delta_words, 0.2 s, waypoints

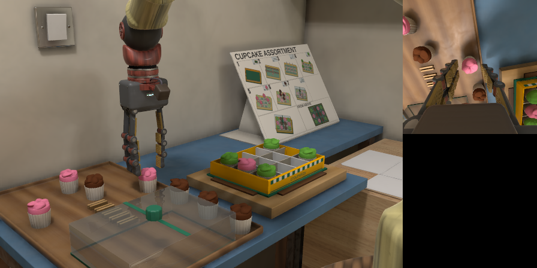R -119 320 898, 0 100 0, 81 0 59, 52. Camera 393, 0 28 96, 100 0 0

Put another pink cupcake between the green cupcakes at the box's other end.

R right 1 down 15 tipleft 1
